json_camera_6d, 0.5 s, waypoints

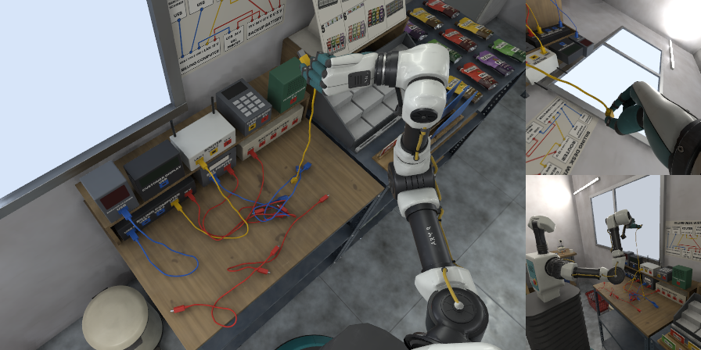R 96 -225 788, -61 -54 58, -77 57 -27, 2, tips 16 35 124, 16 60 126, 7 45 62, -10 43 56, -22 42 51. Base. Camera 1967, 5 -50 -86
{"arm": {"position": [0.096, -0.225, 0.788], "rotation": [0.185, 0.616, 0.765, -0.773, 0.573, -0.274], "gripper": 0.002, "thumb": [0.016, 0.035, 0.124], "index": [0.016, 0.060, 0.126], "middle": [0.007, 0.045, 0.062], "ring": [-0.010, 0.043, 0.056], "little": [-0.022, 0.042, 0.051]}, "base": [0.000, 0.000, 0.000]}

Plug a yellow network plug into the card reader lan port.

{"arm": {"position": [0.048, -0.142, 0.720], "rotation": [0.173, 0.462, 0.870, -0.558, 0.774, -0.300], "gripper": 0.000, "thumb": [0.018, 0.054, 0.117], "index": [0.019, 0.039, 0.118], "middle": [0.007, 0.045, 0.062], "ring": [-0.011, 0.043, 0.055], "little": [-0.021, 0.041, 0.051]}, "base": [0.000, -0.001, 0.000]}
